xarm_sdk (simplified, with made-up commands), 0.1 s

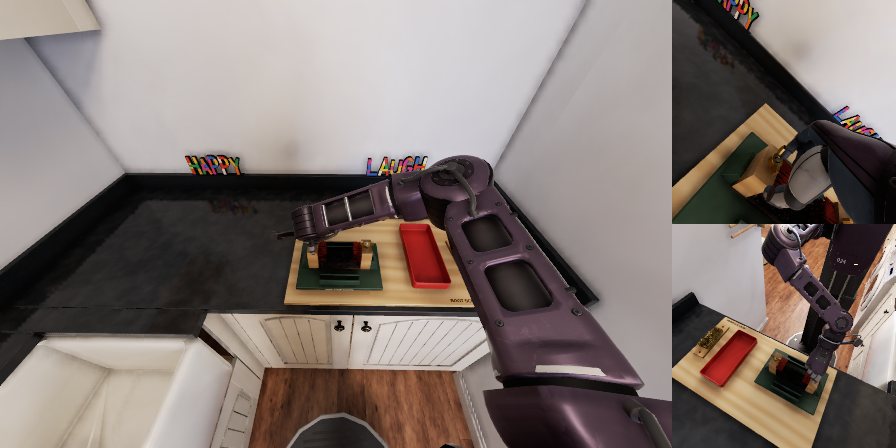R 556 25 138, 0 0 -100, 100 -9 0, 24, tips 12 14 104, 12 64 105, 5 37 63, -8 34 56, -18 33 50. Camera 134 -8 626, 71 -5 -70, -7 -100 0
arm.set_servo_cartesian([555.8, 25.4, 137.6, -179.9, 0.1, 84.6])
arm.set_gripper_position(256)
arm.move_thumb(12.3, 13.6, 104.3)
arm.move_index(12.4, 64.1, 104.7)
arm.move_middle(5.0, 36.8, 62.6)
arm.move_ring(-8.3, 33.7, 55.8)
arm.move_little(-17.5, 33.2, 49.9)

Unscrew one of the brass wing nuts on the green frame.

arm.set_servo_cartesian([552.3, 42.0, 138.0, -180.1, 0.1, 84.6])
arm.set_gripper_position(261)
arm.move_thumb(12.3, 13.5, 104.3)
arm.move_index(12.3, 64.4, 104.7)
arm.move_middle(4.9, 36.8, 62.9)
arm.move_ring(-8.4, 33.8, 56.0)
arm.move_little(-17.2, 33.2, 49.4)
